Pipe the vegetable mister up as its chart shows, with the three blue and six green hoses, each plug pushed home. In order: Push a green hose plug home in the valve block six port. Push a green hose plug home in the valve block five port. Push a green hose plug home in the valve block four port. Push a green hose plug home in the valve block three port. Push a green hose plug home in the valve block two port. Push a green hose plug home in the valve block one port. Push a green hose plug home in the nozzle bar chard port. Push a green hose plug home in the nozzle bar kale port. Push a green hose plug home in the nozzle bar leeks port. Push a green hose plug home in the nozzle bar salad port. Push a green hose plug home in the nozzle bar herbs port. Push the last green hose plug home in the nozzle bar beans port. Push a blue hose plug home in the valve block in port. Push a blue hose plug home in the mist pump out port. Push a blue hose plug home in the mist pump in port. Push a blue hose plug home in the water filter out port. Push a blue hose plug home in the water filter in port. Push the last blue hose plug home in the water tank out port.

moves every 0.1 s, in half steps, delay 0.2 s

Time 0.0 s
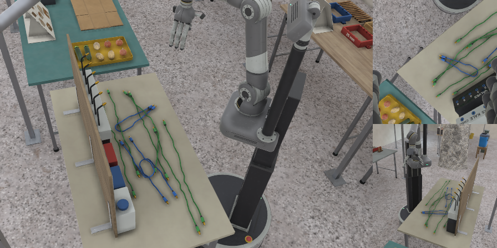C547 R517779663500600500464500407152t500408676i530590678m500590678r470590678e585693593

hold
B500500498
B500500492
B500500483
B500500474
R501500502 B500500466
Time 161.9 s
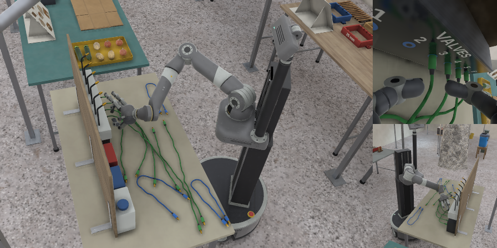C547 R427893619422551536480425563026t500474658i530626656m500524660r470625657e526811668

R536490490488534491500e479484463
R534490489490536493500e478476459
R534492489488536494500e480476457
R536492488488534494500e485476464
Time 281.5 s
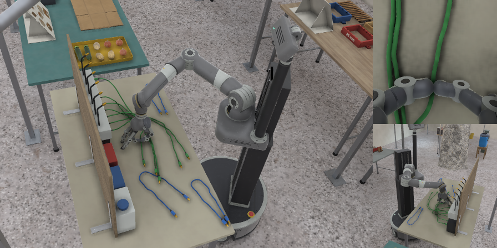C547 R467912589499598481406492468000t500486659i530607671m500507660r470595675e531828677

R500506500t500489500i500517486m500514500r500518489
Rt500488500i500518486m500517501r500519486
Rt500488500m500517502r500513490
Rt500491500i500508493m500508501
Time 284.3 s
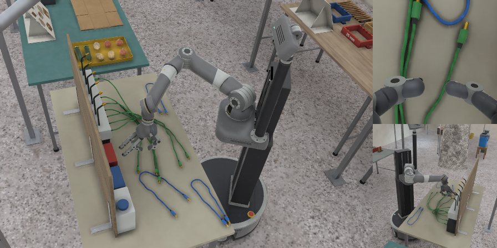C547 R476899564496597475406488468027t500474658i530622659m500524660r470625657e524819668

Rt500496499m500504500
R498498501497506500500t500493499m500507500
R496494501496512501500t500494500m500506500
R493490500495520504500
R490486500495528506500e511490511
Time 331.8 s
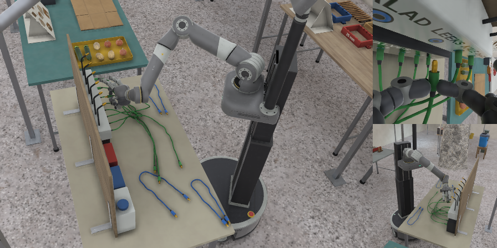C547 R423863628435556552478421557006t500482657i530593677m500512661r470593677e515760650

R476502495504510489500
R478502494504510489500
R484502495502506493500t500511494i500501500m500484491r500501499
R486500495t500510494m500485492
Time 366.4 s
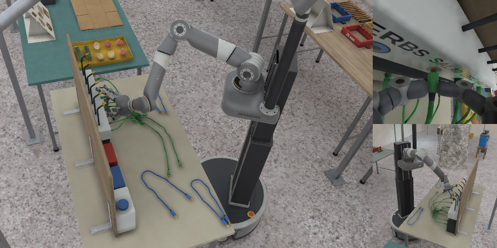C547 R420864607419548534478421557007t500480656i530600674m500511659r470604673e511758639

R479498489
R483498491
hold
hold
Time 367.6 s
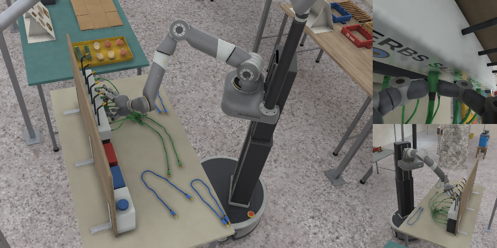C547 R419863606418547534478421557007t500481657i530599675m500511660r470605672e511757638

Rt500498500m500501500
Rt500497500m500501500
Rt500497499m500502499
Rt500493500i500507496m500510499r500506496
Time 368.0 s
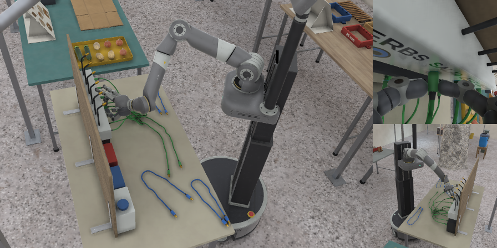C547 R419863606418547534478421557012t500478657i530599675m500514661r470605672e511757638

Ri500514491m500511499r500512491
Rt500498501i500519487m500508500r500510493
R498500501i500517488m500503500r500514489
Ri500512491
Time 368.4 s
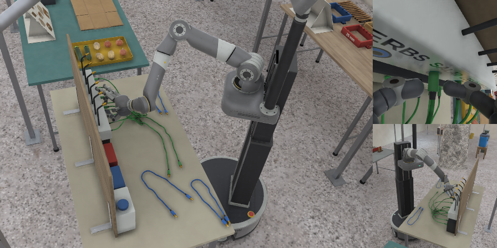C547 R419863606418547533478421557027t500473657i530608669m500523660r470609669e511757638

Ri500506495m500499500r500507494
Ri500503497r500505496
Rr500505496
Ri500503497
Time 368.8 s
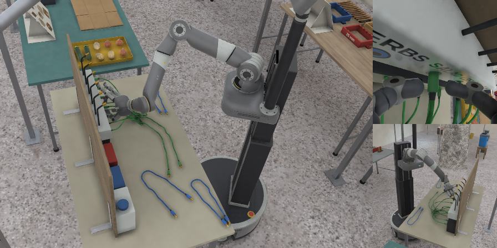C547 R419863606418547534478421557027t500474657i530623659m500524660r470617664e511757638

R503498500i500505496r500505495
R510498500
R523490500497500500500i500503497r500504496e508490514
R538480496493500498500r500503497e515476519
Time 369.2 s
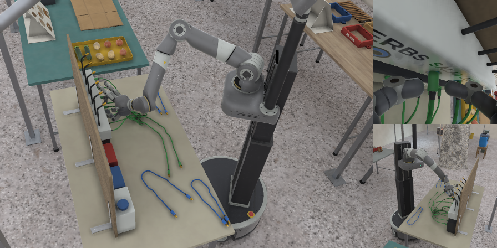C547 R420863606418547533478421557026t500474658i530624657m500523660r470620661e511757638

R551472484491498494500r500503497e519460515
R558466471488498494500r500503497e523452513
R560470454487494493500r500503497e521458511
R563482441487490490500r500503497
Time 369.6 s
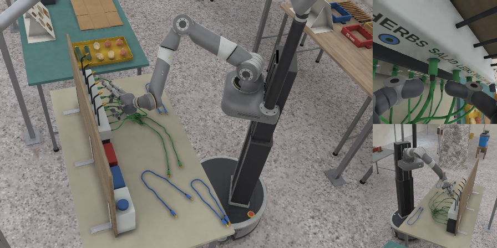C547 R428858603419551530475425562026t500474658i530625657m500523660r470619662e514752642

R565492433489486489500r500503497
R564498426491482489500r500503497e507478492
R564500423493482488500e504484492
R563502424493482485500r500505496e504486489
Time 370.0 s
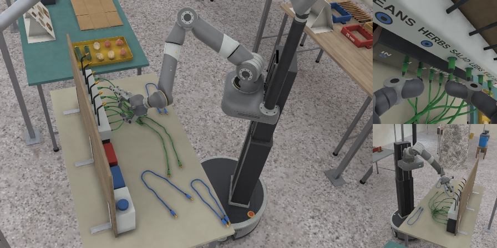C547 R443855590421559518465433565026t500474658i530625657m500523660r470617664e518743642

R564510429493480485500e501492492
R566522435493480485500r500505496e498502497
R566538442494478482500r500505496e494514502
R565550450494474479500r500504496e492524509
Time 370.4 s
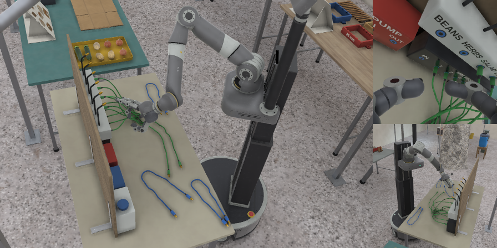C547 R457857573426567504449440562026t500474658i530625657m500523660r470620661e519741640

R563556454495474481500e488530507
R564560456495474481500r500504496e486534505
R566560455497472480500e487532500
R566558455499472478500e486530491
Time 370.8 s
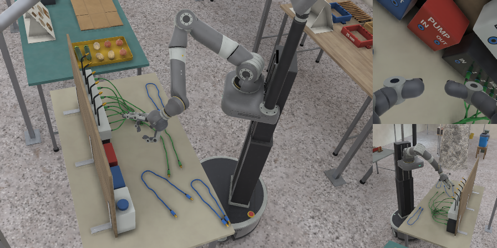C547 R472868562437577489431451553026t500474658i530625657m500523660r470621661e516745640

R566560455500472477500e483530485
R566560455503472478500e481530475
R564556461504472479500
R559550472504472479500r500505496
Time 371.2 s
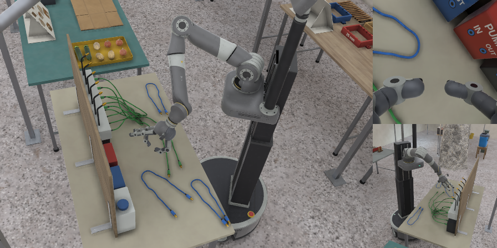C547 R487882551454586477414463536026t500474658i530625657m500523660r470621660e513753638

R553544484505472481500
R547538499508472481500r500503497e495492471
R543532507508474481500
R540530510508474481500
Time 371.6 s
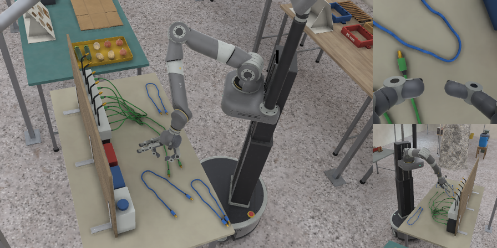C547 R501894546474593474403477512026t500474658i530625657m500523660r470625657e509756629

R533526507509478486500
R522516506507484490500
R514510505505490494500
hold
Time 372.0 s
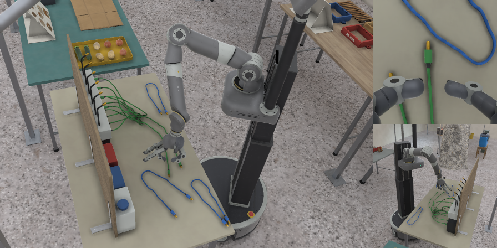C547 R509899547488596476401486496026t500474658i530625657m500523660r470625656e509753622

hold
hold
R500510493
R499522483
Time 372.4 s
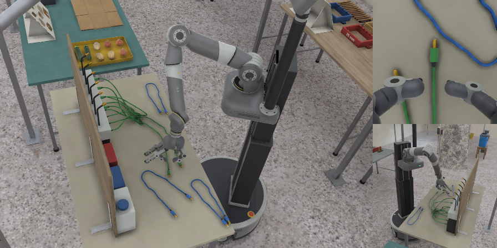C547 R509900548490597477401488493026t500474658i530625657m500523660r470625656e509751619

R499534476e486542485
R497542470e484552482
R498540474e487548483
R498536481
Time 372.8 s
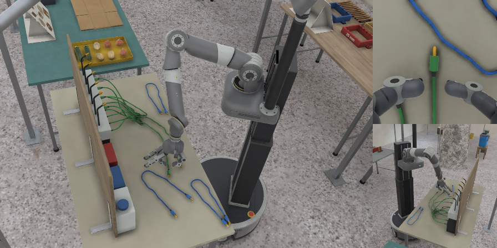C547 R509906544490597477401489493026t500474658i530625657m500523660r470625656e507756616

R497530490
R498522497
R500514500
R500510500
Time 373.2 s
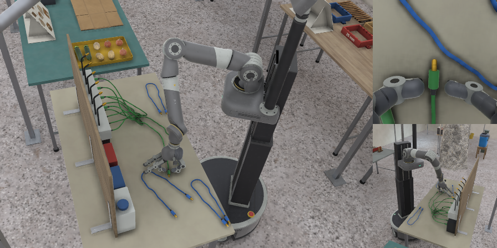C547 R508913540490597477401488493026t500474658i530625657m500523660r470625656e505765612

Rt500504501m500495500
Rt500503502
Rm500495500
Rt500502502m500495500
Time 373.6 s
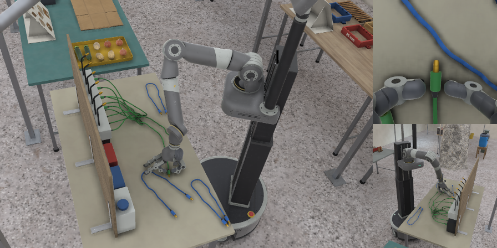C547 R509914540491597477401489493021t500477656i530625657m500521660r470625656e505767612

Rm500495500
Rt500502502m500495500
Rt500502502m500495500
Rt500503502m500498500
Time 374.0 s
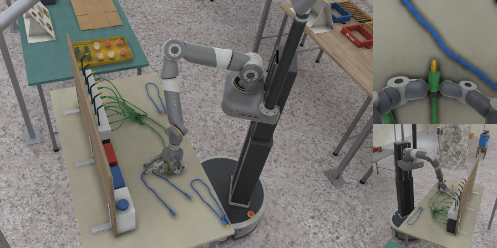C547 R509914540491597477401489493013t500479656i530625657m500515660r470625656e505767612

Rt500501500i500499501m500495497r500498501
Rt500508496i500493506m500483489r500493506
Rt500514492m500474481r500493506
Rt500516491i500492506m500473480r500492506
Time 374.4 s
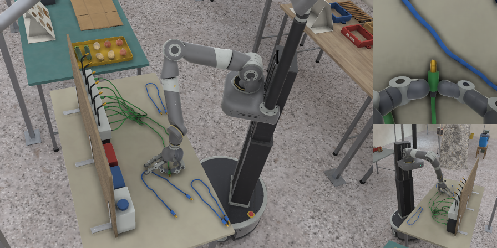C547 R509914540491597477401489493009t500481656i530624657m500513660r470624658e505767612

Rt500517491i500492506m500472481r500492506
Ri500492506r500492506
Rt500517491i500492505r500492505
Ri500492505r500492505
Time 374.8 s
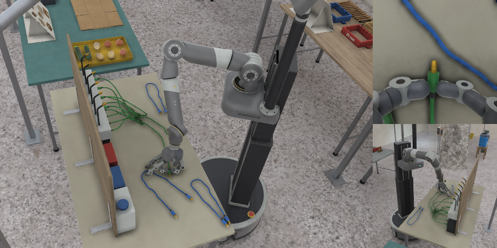C547 R509915540491597477401489493006t500481656i530614665m500511659r470614665e505767612

Ri500492505r500492505
Ri500492505m500473481r500492505
R498506501i500492505r500492505
hold
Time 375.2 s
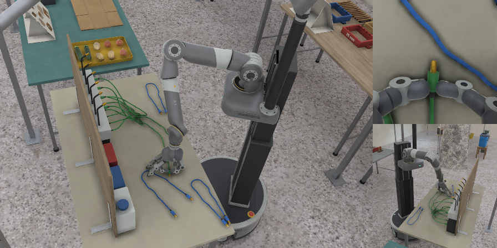C547 R509914540490597477401488493006t500481656i530605671m500511659r470609669e505767612

Ri500496502r500492505
hold
R500500500
R500490500
R501474502496500498500t500517490i500498500r500493504
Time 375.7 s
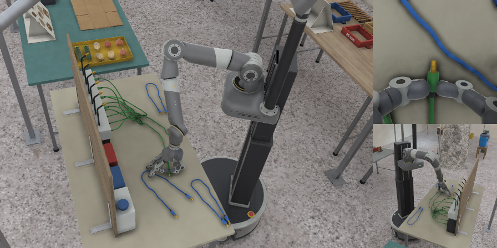C547 R509914540489597477401487493006t500481656i530597676m500511659r470607670e505767612

R500460503492500499500e507472535
R491456512489504499500t500515492i500497501m500477485r500496502e510476556
R479458521487512503500t500511494i500494503m500482489r500494503
R477468523490514503500t500509496i500495502m500485492r500495502
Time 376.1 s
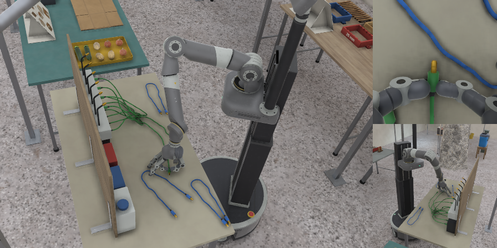C547 R508909540489596475401487493006t500482656i530595676m500511659r470600674e505763616

R489484511494508502500t500511494i500499501m500482489r500497501
Rm500482490r500498500
R500502497t500508496i500501500m500488493r500498501
Ri500501499r500499500
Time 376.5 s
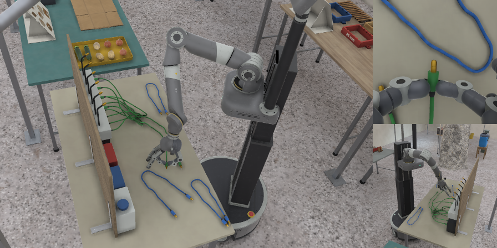C547 R505902544486594469401486502006t500481657i530590678m500511660r470594677e508761628

hold
R498498504500502500500i500502499r500501499
R480492520498514504500
R461484538494528509500
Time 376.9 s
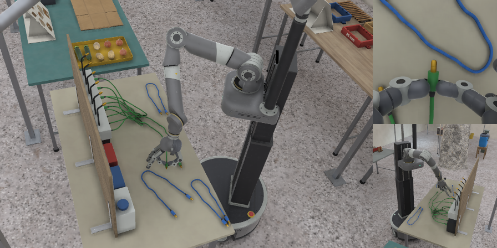C547 R505903544486594469401486502007t500481657i530592677m500511660r470593677e508762628

R454474548494532512500
R452462546494532512500t500509495i500501500m500486492e522502569
R453444544496532511500t500511494m500483490e527482562
R456430544497532512500t500513492m500480488
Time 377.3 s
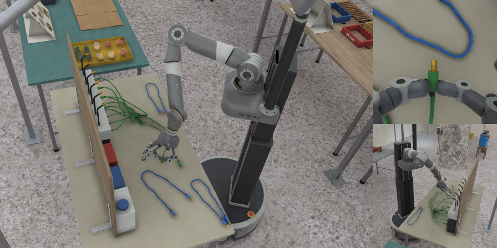C547 R497899550475592469404481519007t500481657i530594677m500511660r470594676e510763639

R456424544499532511500t500515491m500478486
R456422541499530511500t500516490m500475483e531444524
R456422541500530513500t500518489m500473481e531444521
R456422544500530513500e531440511
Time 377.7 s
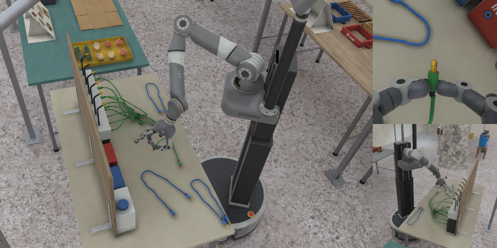C547 R487884560461588475413474542006t500481657i530595677m500511660r470594676e517756650

R456422544501530512500t500519488m500471480e531436501
R454422542501530512500e532440496
R453432541504530512500e526446488
R453446544504530512500e517458482
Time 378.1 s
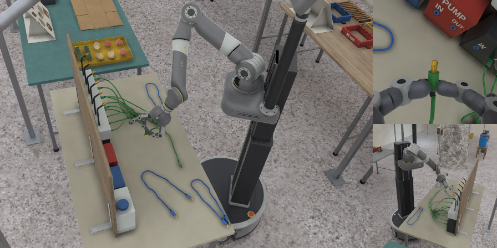C547 R477867570448584485428467561006t500482657i530595677m500511660r470594676e524742653

R451466545504532512500e503478480
R450484546507532512500e490496477
R450498543510530513500e478506469
R449504539513528510500e471512459
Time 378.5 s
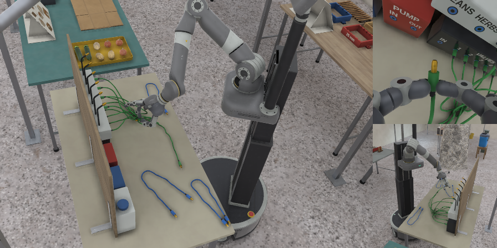C547 R466854580439579500448460575006t500482657i530595677m500511660r470594676e528733651

R449512526519522508500e462520444
R447520513528516507500e454530430
R447524503534510504500
R448526497536508505500
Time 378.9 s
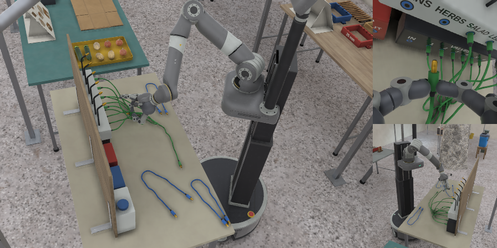C547 R455855589435574520467450580006t500482657i530595677m500511660r470594676e523736643

R448526497535508506500
R453526498532506506500
R466520498525504503500e473548445
R479512499517504502500e483534465
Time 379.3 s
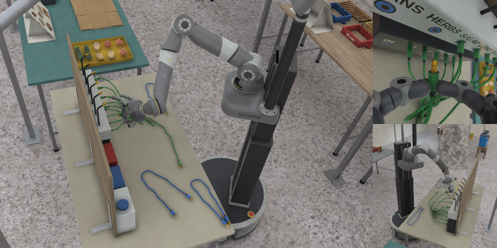C547 R443860590435563542475430567006t500482657i530595677m500511660r470594676e513744625

R490506500508502501500m500473482
Rt500515491i500498501m500478487r500497502
Rt500512493i500496501m500483491r500494503
Rt500509495i500497501m500486494r500496502
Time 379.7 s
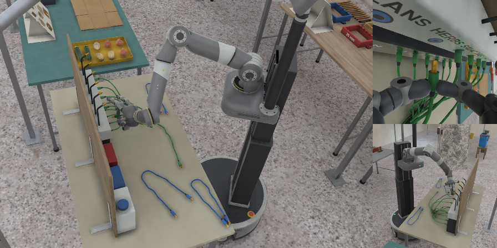C547 R437863590435556552478421558006t500482657i530595677m500511660r470594676e509752616

Ri500499500m500486493r500500499
Ri500501499r500503499
R500500500
Rt500510494i500502499r500503499
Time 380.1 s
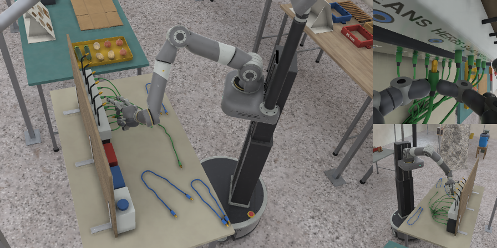C547 R437863590435556552478421558006t500482657i530591678m500512661r470590678e509752616

hold
hold
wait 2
R490502500504504495500
R480504500504508489500
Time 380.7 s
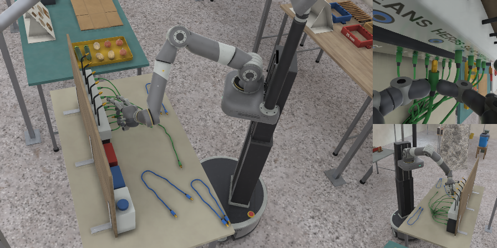C547 R437863590435556551478421558006t500482657i530593677m500512661r470594677e509752616

R476504498505510486500
R477504500503510488500
R483502498
R488500497
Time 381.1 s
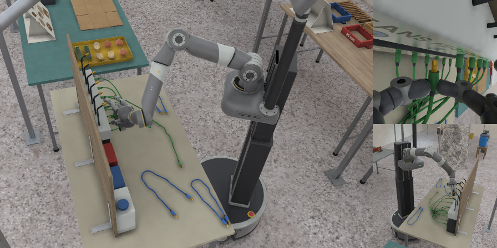C547 R433864590443559557475421556006t500482657i530593677m500512661r470594677e508754614

R492500496500500500500
R493498498
R493500498
R493498498
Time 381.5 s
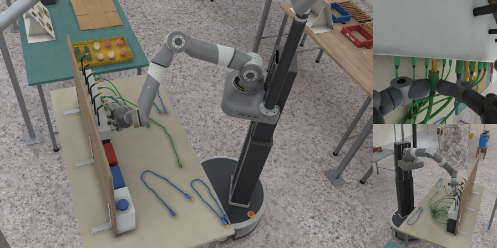C547 R431864590445560558475422557006t500482657i530593677m500512661r470594677e507756612

R495498496
R496496495
R498496494t500511494i500501500m500484491
R500494493t500513493m500481489r500501500
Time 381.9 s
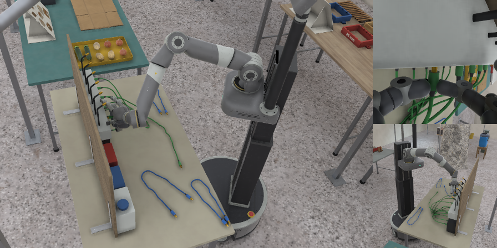C547 R430864589445560558475422557006t500482657i530593677m500512661r470594677e507757612

R500494493t500514491m500478486
R498494494t500516490m500475484
R495494494t500518488m500473481
R492496493t500519487m500470479
